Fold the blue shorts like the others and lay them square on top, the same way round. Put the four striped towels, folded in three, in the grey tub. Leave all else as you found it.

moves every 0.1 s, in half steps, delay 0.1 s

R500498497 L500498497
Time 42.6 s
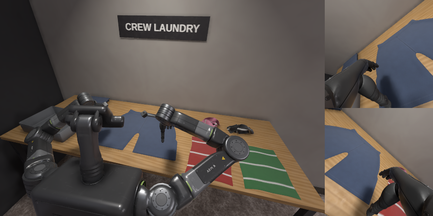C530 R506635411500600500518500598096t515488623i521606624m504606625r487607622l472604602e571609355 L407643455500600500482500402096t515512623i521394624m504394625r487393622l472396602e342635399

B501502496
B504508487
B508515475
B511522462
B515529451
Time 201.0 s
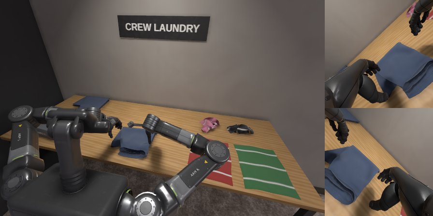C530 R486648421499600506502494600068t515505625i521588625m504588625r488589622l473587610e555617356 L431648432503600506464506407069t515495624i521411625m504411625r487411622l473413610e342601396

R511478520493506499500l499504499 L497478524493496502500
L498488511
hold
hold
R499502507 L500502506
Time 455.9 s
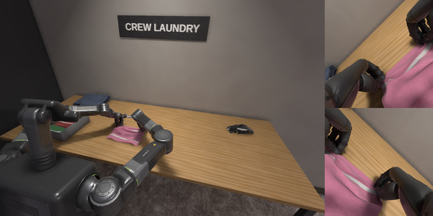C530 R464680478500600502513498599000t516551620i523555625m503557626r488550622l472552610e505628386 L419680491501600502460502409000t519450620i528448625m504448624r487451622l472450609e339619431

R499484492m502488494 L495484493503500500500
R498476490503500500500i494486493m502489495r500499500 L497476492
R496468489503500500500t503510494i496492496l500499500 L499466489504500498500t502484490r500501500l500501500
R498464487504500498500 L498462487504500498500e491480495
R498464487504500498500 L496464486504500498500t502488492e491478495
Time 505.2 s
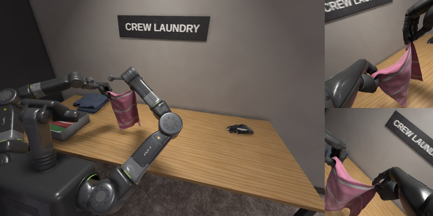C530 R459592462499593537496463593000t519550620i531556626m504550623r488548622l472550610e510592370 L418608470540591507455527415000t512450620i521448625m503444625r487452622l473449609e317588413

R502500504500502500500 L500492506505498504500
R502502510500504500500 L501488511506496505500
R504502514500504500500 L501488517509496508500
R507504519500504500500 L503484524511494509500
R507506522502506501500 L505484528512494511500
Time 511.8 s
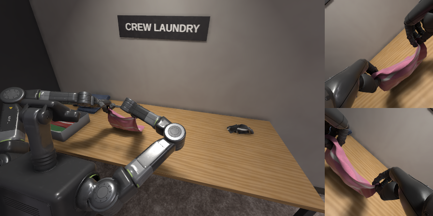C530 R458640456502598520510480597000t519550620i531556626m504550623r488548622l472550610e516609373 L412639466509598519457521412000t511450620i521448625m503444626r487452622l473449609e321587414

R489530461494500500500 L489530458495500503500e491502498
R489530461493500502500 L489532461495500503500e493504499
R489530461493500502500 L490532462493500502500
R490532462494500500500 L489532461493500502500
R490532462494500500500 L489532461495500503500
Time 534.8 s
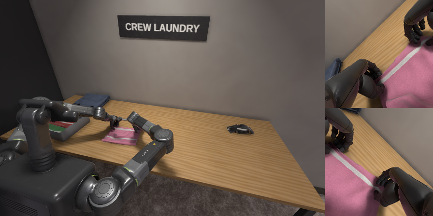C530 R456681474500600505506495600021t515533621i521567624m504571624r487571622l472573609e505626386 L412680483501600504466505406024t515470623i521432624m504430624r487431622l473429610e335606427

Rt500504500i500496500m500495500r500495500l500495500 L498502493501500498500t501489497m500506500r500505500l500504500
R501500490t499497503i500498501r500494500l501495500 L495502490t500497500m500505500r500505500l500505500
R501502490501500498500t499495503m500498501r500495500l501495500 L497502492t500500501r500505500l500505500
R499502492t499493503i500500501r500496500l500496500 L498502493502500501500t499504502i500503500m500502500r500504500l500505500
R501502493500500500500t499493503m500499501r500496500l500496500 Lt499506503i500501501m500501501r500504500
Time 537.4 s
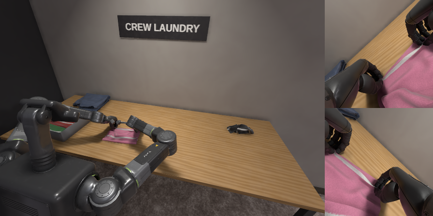C530 R456680472501599516506484599002t516541623i521556625m504558625r487554622l472556609e509627383 L412680481505599515466516407000t515458622i521443625m504443625r487446622l472444609e332605427

Rt503526486i499484493m500492496r500499500l500499500 Lt503479490i499514495m501507497r500501500l500501500
Rt504526487 Lt504474486i499517493m501508497r500501500
Rt504526487i498483493m501492497 Lt504474486m501508497
Rm501492497 Lt504473486i499518493r500501500l501501500
Rt503524487i497482492r500499500l500499500 Lm500508496r500501500
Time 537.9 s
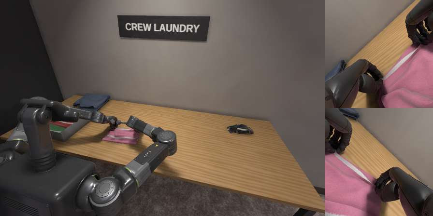C530 R456681472501599516506484599000t515545621i522557625m504557624r487553622l472555609e509627383 L412681482505599515466516407000t515457622i520443625m505445624r487447622l472445609e332605427

Rt504525487i498481492m501491497 Ll500501500
L497504500t505473485i501519492m500509496r500501500l500501500
Rr500499500 Lr500501500l500501500
Ri503480491m501491496r500499500l500499500
Rt506526486
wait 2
Ri503479491
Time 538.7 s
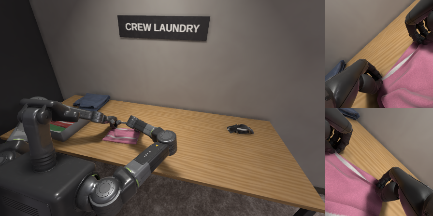C530 R456680472501599516506484598000t514545622i517557625m504557625r487551622l472553609e509627383 L412681482506599515466516407000t514456622i517442625m503445624r487449622l473447609e332605427

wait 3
R501500498 L496500499
R500496497 L497496500
R500490497 L498490499499502502500
R501484496499502502500 L500484497t505472485
R500478494497502500500 L500476494500504500500
R498474493498502499500 L500472494
R498474493498502499500 L500474494497504500500i503520492
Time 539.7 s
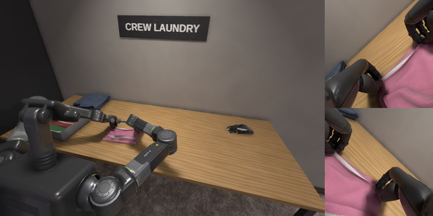C530 R456678472501599515507485599000t514545622i517557625m504557625r487551622l472553609e509625383 L412678481505599514465515408000t514456622i517442625m503445624r487449622l473447609e331604426

R499474492 L500476494
R498476490499500502500 L498474493r500501500l500501500
R498474490 L498474490m501509496
R499476489 L498476490499502502500t503474486i491515493
R501476487498500499500 L498476490m501510496r500501500l500501500
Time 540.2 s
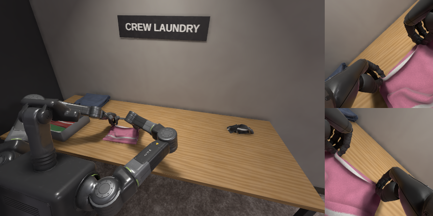C530 R455672470501599514508486599000t514545622i517557625m504557625r487551622l472553609e509622382 L412672480505599513463514408000t516454622i529446625m504445625r487450622l473448609e330601424

R499478486 L496476489i492516493
R499476486 L495478488i495518492
R499480486 L495480488e495488493
R501484487499500502500 L496484489499502502500e498486493
R501488490 L498488490
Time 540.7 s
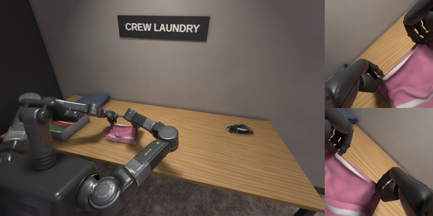C530 R455666467501599513508487599000t514545622i517557625m504557625r487551622l472553609e510619381 L411666477505599512462513408000t516453622i528445625m503444626r487450622l472449609e328597423

R501488493 L498488493
Lt503475486
hold
hold
hold
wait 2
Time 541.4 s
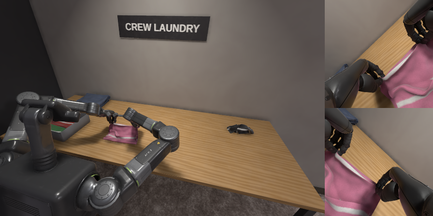C530 R455665466500599513508487599000t514545622i517557625m504557625r487551622l472553609e511618381 L411665476504599511461512409000t516452622i528445625m503445626r487451622l472449609e327596422

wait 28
R501492493 L498492496
R499486489 L499486492
R499478483 L499478486501502498500
R497472479 L497472482
R495464472 L496464478500504500500
R494460468501498498500 L494460473500504500500
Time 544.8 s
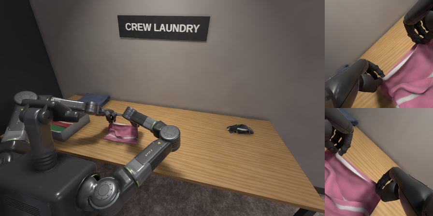C530 R454661463500599513508487599000t514545622i517557625m504557625r487551622l472553609e512616379 L411661474505599512460513409000t516452622i528445625m503445626r487451622l472449609e326594420

R494458468 L494456473501504498500
R494456468 L495458472501504498500e486478483
R494456468500498500500 L495456472
R494456468 L494456471500502500500
R494458468 L494456471
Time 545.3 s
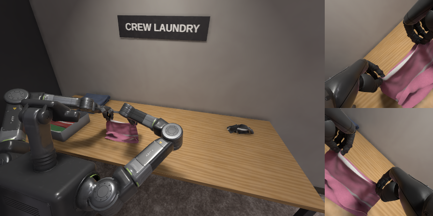C530 R453650455501599514507486599000t514545622i517557625m504557625r487551622l472553609e514610376 L409650467506599513458514410000t516452622i528445625m503445626r487451622l472449609e321589416

R492456469503500500500 L492456469
R492456469 L492456469503500500500
R494454468 L491454471
R494454468 L492454469e489480480
R492456469501500498500 L492454469e487480478
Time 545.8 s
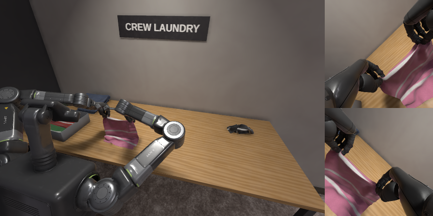C530 R451639447501599515507485599000t514545622i517557625m504557625r487551622l472553609e515605372 L408639460506599514457515411000t516452622i528445625m503445626r487451622l472449609e317585411

R492456469e499472486 L492456469501500498500e487482478
R492456469503500500500 L492456469e485488481
R494454468 L492456467503500500500e485494487
R492458467 L492458467e484504494
R492458467502500501500 L492458467501502498500e485504492
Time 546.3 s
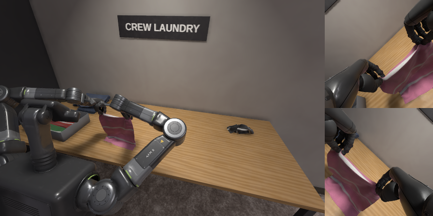C530 R449628440501599517507483598000t514545622i517557625m504557625r487551622l472553609e515598369 L406628452507599515457517411000t516452622i528445625m503445626r487451622l472449609e314581406

R492460467503500500500 L491460465501502498500e484506494
R492460464 L490460462503500500500e487504497
R492460461 L490462462e488502495
R492464461503500500500 L490464462501500498500e490502494
R490466462 L490464462e490504496
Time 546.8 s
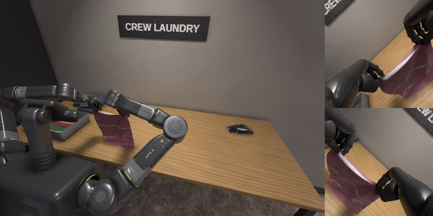C530 R446618431501598518507481598000t514545622i517557625m504557625r487551622l472553609e515592365 L403618443508598517457519411000t516452622i528445625m503445626r487451622l472449609e310582404

R492468467 L492468467501500498500e493502496
R492472469501500498500 L492474469503500500500e496504499
R494480476 L494480476e497506503
R497486482 L496486483e498508506
R498498485 L496498486
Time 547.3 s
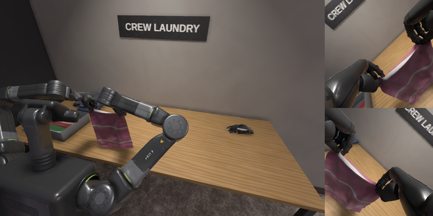C530 R444611423502598521507479598000t514545622i517557625m504557625r487551622l472553609e514588362 L401611436509598519457521412000t516452622i528445625m503445626r487451622l472449609e308583404

R498508487 L496508486
R498516490 L498516490
R501522498 L501520498
R505526515 L504526517
R509530532499500502500 L508528533497500500500
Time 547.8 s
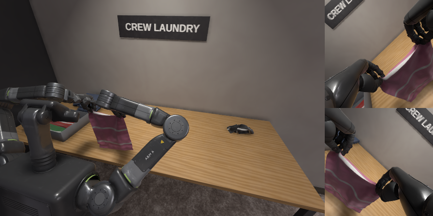C530 R444614421502598521507479598000t514545622i517557625m504557625r487551622l472553609e515589362 L401614433509598519457521412000t516452622i528445625m503445626r487451622l472449609e307584404

R513530543497500500500 L510530543
R512528545497500500500 L512528545497500500500
R511524542 L511526542499500502500
R511524539497500500500 L511522539499500502500e514508515
R511524539 L511522539e512506513
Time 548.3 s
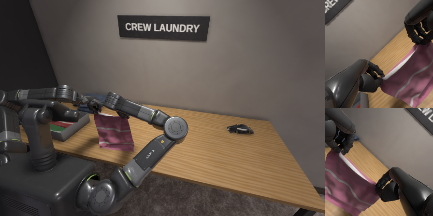C530 R446621432501598519507481598000t514545622i517557625m504557625r487551622l472553609e515594366 L403622444508598516457518411000t516452622i528445625m503445626r487451622l472449609e310589410

R511524542497500500500 L510522540499500502500
R511522542 L511524542
R511522542497500500500 L511524542497500500500
R513522540 L510522540497500500500
R511524539 L510522540
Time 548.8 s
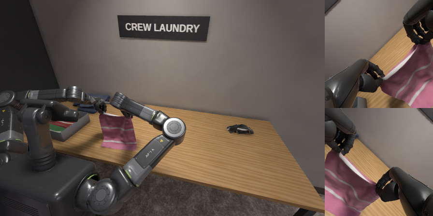C530 R449627442501599516507484598000t514545622i517557625m504557625r487551622l472553609e514599370 L406628454507599515457516411000t516452622i528445625m503445626r487451622l472449609e314591414

R511524539497500500500 L511524539499500502500
R511526539 L510526538499500502500
R511528539497500500500 L510528538499500502500e521512516
R511528536 L510528538497500500500e519512514
R511528536497500500500 L510528538497500500500e521514516
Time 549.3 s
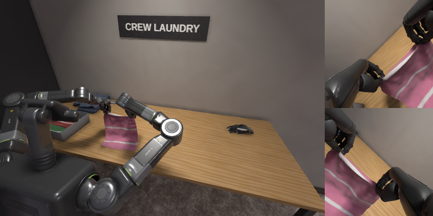C530 R452635453501599513507487599000t514545622i517557625m504557625r487551622l472553609e512603374 L409635466505599512457513411000t516452622i528445625m503445626r487451622l472449609e319595418

R511528536 L508528536e519514514
R510530538 L509528535499500502500e522518517
R509532535497500500500 L509530535e521518516
R509530535 L510530538499500502500
R509530535497500500500 L508532536497500500500
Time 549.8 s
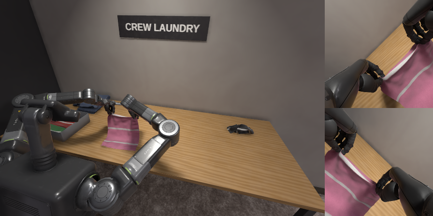C530 R455644464501599510506490599000t514545622i517557625m504557625r487551622l472553609e510608379 L412644476504599509457510410000t516452622i528445625m503445626r487451622l472449609e324599422

R511530536 L509532535497500500500
R511532533497500500500 L509530532499500502500
R509532532497500500500 L508530533499500502500
R511532533497500500500 L508532533497500500500
R509532535497500500500 L508532533496500502500
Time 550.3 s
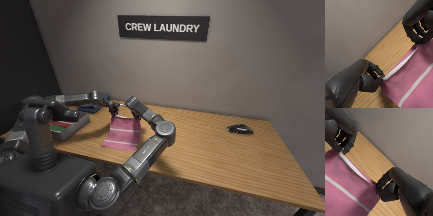C530 R457652472500600507506493600000t514545622i517557625m504557625r487551622l472553609e506613383 L414652485503600507456508410000t516452622i528445625m503445626r487451622l472449609e330604426

R511534533 L509532535
R509532532497500500500 L509532532499500502500
R509534532496500499500 L509534532497500503500
R509534532496500499500 L508534533496500502500e540520511
R509534532497500500500 L508534531496500502500
